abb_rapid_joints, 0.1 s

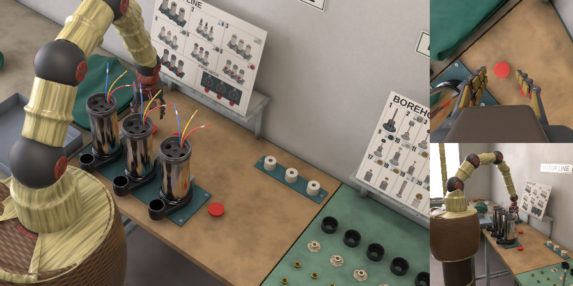R joints -17 42 29 85 18 18 -54, 619 205 81, 9 13 -99, 81 -59 0, 74. Torso joints 385. Base. Camera -481 -851 1594, 56 39 -73, 60 -80 4
MoveAbsJ [-16.7,41.7,29.0,84.7,18.0,17.9,-54.3], vmax, fine, tool0;
g_MoveTo 73.6;
Set_torso [384.7];
Set_base [0.0,0.0,0.0];

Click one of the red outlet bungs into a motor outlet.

MoveAbsJ [-16.5,43.8,29.7,83.1,19.2,16.9,-55.6], vmax, fine, tool0;
